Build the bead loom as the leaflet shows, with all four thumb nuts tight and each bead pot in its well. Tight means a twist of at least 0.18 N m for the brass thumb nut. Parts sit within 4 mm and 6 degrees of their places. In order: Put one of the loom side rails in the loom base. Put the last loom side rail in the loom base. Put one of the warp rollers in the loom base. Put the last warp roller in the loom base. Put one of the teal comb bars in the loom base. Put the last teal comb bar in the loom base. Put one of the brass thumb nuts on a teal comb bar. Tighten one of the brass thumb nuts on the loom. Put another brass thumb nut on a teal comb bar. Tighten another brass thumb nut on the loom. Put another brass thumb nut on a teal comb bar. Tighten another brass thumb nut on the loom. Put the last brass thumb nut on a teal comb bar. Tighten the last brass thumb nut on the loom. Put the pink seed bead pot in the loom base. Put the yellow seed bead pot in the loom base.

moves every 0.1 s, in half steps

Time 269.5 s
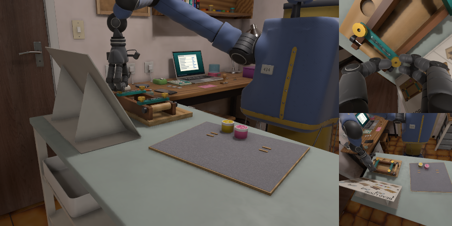C517 R447558523500600500477500403016t500479658i515517660m485519661e476452626

Ri500506500m500505500
Rt500498501m500503500
hold
hold
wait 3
R521468487500492500500t500499500i500501500m500501499
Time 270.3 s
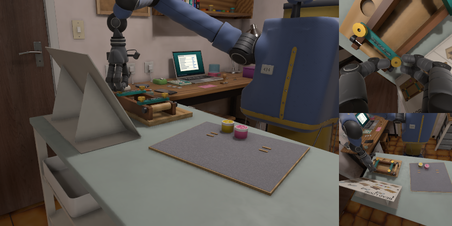C517 R448557522501600500478500402024t500476659i515523660m485523661e476452626

R542444470500484500500t500497500i500503500m500503499
R574456446500472502500t500496500e513466460
R596488429500462502500i500503500m500503500e509472442
R607504421500458500500t500496500i500504500m500504500e505480433
R609506421500456498500e503486429
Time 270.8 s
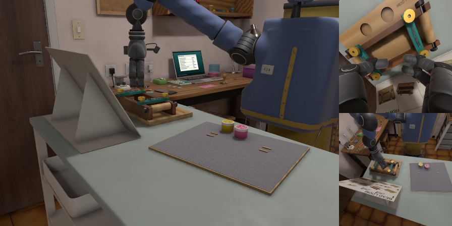C517 R470551506499600500509501400033t500472658i515527660m485527660e480444614

R609504421500456498500t500496500i500504500m500505500e504486425
R608502419500456498500m500503500e508484420
R608504419500456498500t500495500i500505500m500505500e511484416
R608506419500456498500t500497500i500503500m500502500e515486413
R608510419498456498500t500497500i500503500m500503500e517492411
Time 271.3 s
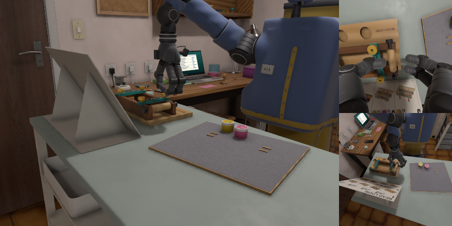C517 R498553484499600501548501412043t500466658i515532660m485532660e484438591

R609516421498456498500e518496409
R607520421498456498500e520500405
R606524419498456498500e523504400
R605528422500458498500e527506398
R607528421500458498500e533508397
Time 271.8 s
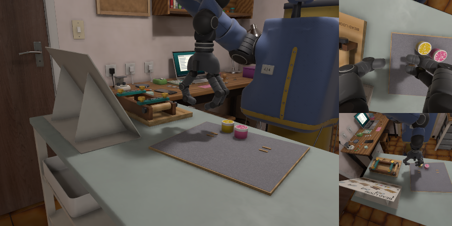C517 R524559465499600501577501436045t500465658i515533660m485534660e492436563

R607526421498458498500e539508396
R603526424498458498500e541510402
R590522434498464498500e539512414
R572518446498470500500e533512431
R550512463498480500500e522510455
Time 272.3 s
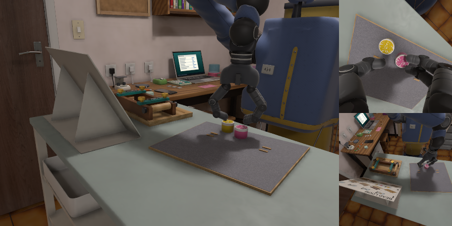C517 R548566447499600501594501466045t500465658i515533660m485534660e504437538

R531506478498488498500e511508474
R515502490
hold
hold
hold
hold
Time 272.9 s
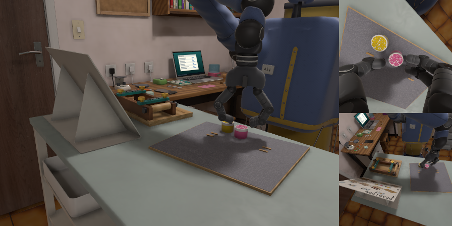C517 R552567444500600500596500471045t500465658i515533660m485534660e506438534

R502514500
R502530500
R502530500
R502518500
hold
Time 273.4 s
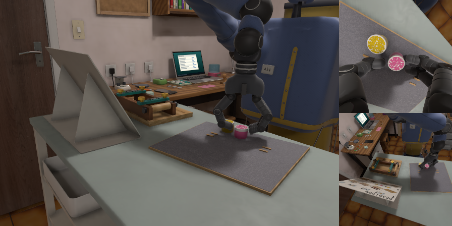C517 R552573444500600500596500471045t500465658i515533660m485534660e505441532

R504500499
Rt500502500i500496500m500496500
R502498500t500510500i500489500m500489500
Ri500495500
Rt500505500i500495500m500495500
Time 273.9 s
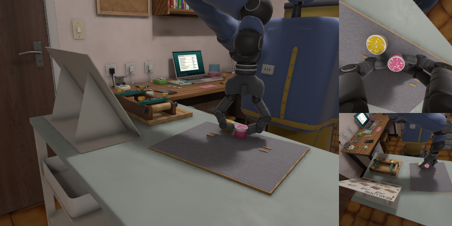C517 R552573444500600500596500471032t500472659i515527661m485526660e504441532

Rt500498499i500499499m500500499
Rt500501498i500496498m500497498
Rt500504498i500495498m500496498
hold
Rt500506499i500495499m500495499
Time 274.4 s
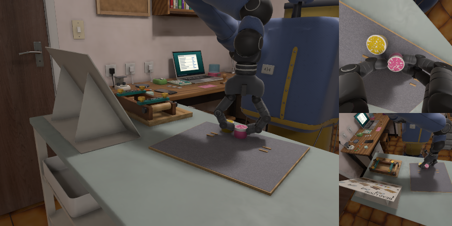C517 R552573444500600500596500471031t500471658i515525660m485526660e504441532

hold
Rt500506498i500494498
R502494500m500494498
R502470500
R499442504e511470523
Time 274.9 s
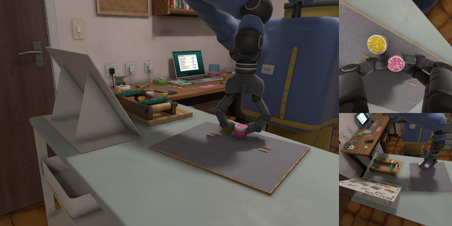C517 R552572444500600500596500471031t500472658i515525660m485525660e505440533

R480428531500504500500t500506498i500493498e499460553
R458430562500510500500e479464583
R437450587500514500500t500507497i500493497m500493497e459478602
R427470600502516500500e452490609
R423480603502516500500i500493497e451498615
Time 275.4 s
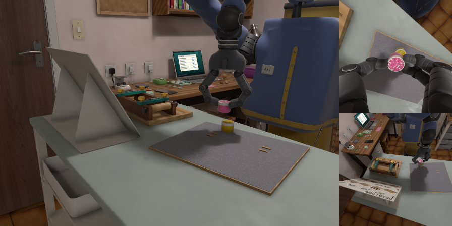C517 R541557458500600499593500464030t500472658i515525661m485525660e498432557

R423480605502516500500e457500619
R423480605502516502500e461502620
R423480607502516502500e468504621
R423482607502516502500e474508622
R423482605502516500500e480512624
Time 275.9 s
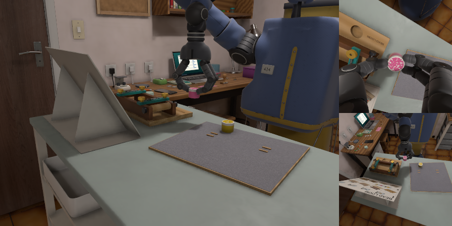C517 R520552487500600499587500450030t500472658i515525661m485525660e488432591

R423488605502516500500e482520621
R425500603502516502500e483528613
R432534594502514502500e478542592
R443562576502512502500e471552568
R464574547504508501500e470548532
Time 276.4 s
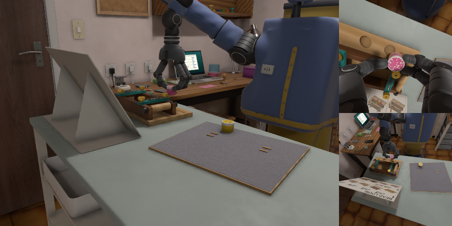C517 R498557515500600499579499438030t500472658i515525661m485525660e482441620

R485566520e476536503
R499544504
R504522501500500502500
hold
hold
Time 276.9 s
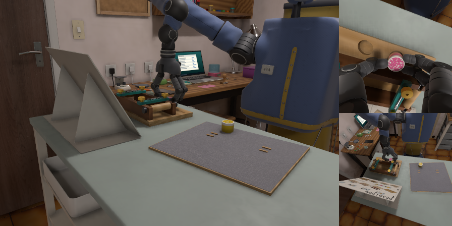C517 R496568518500600500577500437030t500472658i515525661m485525660e479447620

R502498498
hold
hold
hold
hold
R504500501
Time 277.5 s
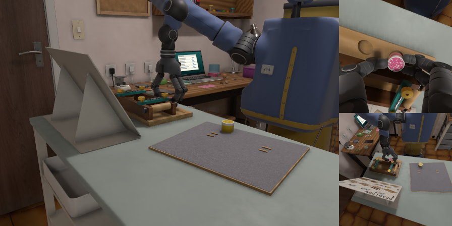C517 R496568518500600500577500437030t500472658i515525661m485525660e478447619

R506504501
R506506501
R504508499
R502508500
R502508500
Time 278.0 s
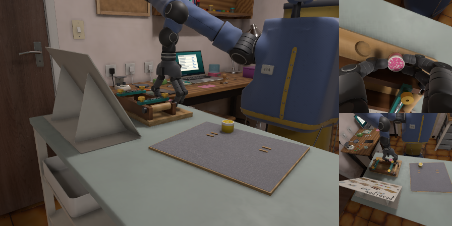C517 R497571518500600500578500437030t500472658i515525661m485525660e478448619

R502508500
R502508500
R502506500
hold
R502496500
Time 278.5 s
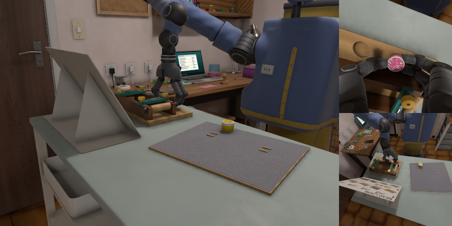C517 R497573518500600500578500437030t500472658i515525660m485525660e477449618

hold
hold
R504498499
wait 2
Rt500504499i500496498m500496498
Rt500501500i500499500m500499500
